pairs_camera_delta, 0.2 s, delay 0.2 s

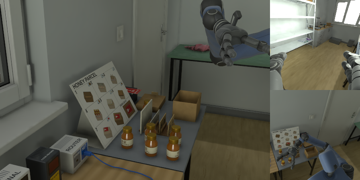R 370 -107 956, 29 59 -75, -95 9 -30, 152, tips 0 -90 177, 15 88 179, -15 88 179. Base. Camera 661, 2 -94 -33

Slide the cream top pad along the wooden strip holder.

position x=-27 y=+14 z=+16 rotation rx=-1.6 ry=-6.5 rz=+11.0 grip=-31 thumb thumb_x=+0 thumb_y=+16 thumb_z=-1 index index_x=+0 index_y=-20 index_z=-1 middle middle_x=+0 middle_y=-20 middle_z=-1 | base forward=+0 left=+0 turn_left=+0.0
